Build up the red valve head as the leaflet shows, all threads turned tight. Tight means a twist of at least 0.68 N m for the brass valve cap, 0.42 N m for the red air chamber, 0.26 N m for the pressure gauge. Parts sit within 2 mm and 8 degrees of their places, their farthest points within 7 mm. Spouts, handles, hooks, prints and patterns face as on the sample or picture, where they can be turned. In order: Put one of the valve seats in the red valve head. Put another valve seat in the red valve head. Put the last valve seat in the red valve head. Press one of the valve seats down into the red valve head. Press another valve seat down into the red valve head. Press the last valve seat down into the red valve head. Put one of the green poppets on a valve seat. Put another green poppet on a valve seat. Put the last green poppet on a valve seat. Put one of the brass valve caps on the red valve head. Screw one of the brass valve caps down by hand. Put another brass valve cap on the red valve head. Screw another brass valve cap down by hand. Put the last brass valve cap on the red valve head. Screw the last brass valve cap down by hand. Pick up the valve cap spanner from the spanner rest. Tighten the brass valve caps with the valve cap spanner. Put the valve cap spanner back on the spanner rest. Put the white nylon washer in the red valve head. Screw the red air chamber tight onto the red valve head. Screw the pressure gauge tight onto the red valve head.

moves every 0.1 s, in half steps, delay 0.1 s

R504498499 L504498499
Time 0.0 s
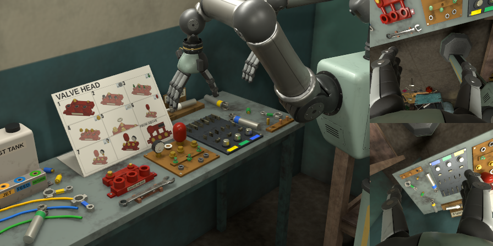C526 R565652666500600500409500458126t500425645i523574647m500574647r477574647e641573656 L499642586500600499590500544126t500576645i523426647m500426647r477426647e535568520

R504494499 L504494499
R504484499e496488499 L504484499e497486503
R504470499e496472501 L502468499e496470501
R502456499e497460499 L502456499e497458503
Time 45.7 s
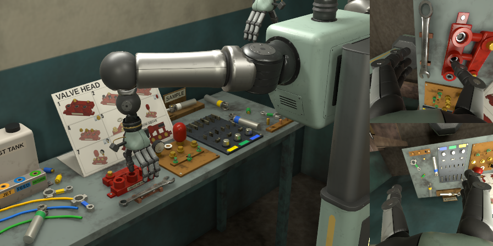C526 R566620689500600499423500436126t500425645i523574647m500574647r477574647e639540671 L454702576512599489432516571085t500553645i523450647m500450647r477449647e454597521

L502498500
L502502500
L502512500
L502520500
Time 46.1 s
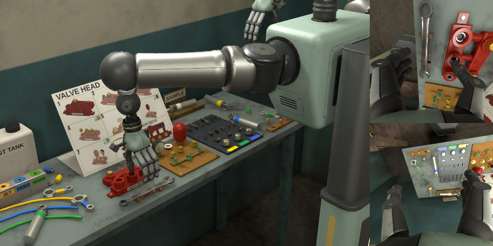C526 R566620689500600499423500436126t500425645i523574647m500574647r477574647e639540671 L454704576512599489432517571085t500552645i523450647m500450647r477449647e454597521

L502524500
L502524500
L504522498
L504522496
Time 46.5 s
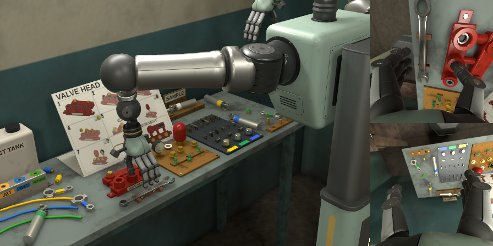C526 R566620689500600500423500436126t500425645i523574647m500574647r477574647e639539671 L454708576511599489432516572083t500551645i523450647m500450647r477449647e454599522

L506528494
L506530494
L506530494t500503501
Lt500504501
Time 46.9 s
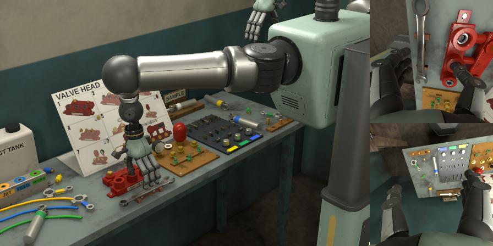C526 R567620689500600499423499436126t500425645i523574647m500574647r477574647e639540671 L454709576508599492431511571081t500549644i523450647m500450647r477449647e454600521

Lt500505502
Lt500506502
L506516494t500507502
L504498494t500508502
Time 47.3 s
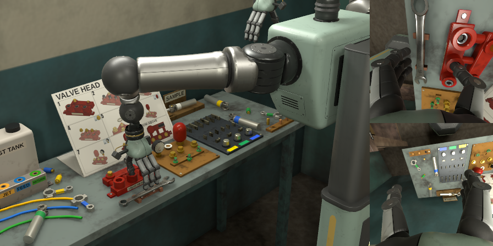C526 R567620689500600499423500436126t500425645i523574647m500574647r477574647e639540671 L454708576508599492431511571083t500550645i523450647m500450647r477449647e454600520

L502484498
L500472500t500506501
L506468502496500496500t500504500
L513468507t500504499
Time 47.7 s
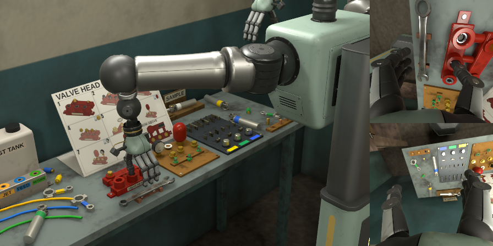C526 R566620689500600499423500436126t500425645i523574647m500574647r477574647e639540671 L454704576512599489432516571087t500555646i523450647m500450647r477449647e454598521

L525480518t500501499e498488526
L541492535t500497499e495490542
L543500539e495498544
L534500532e496502534
